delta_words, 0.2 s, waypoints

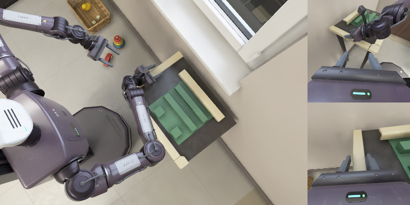R 13 1171 362, 67 55 50, 60 0 -80, 50. L -203 1067 389, 73 58 -35, -43 0 -90, 62. Base. Camera 1193, 0 99 16, 100 0 0

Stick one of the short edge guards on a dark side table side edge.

R left 5 up 7 away 6 tipnear 1 L tipaway 0 B500500500
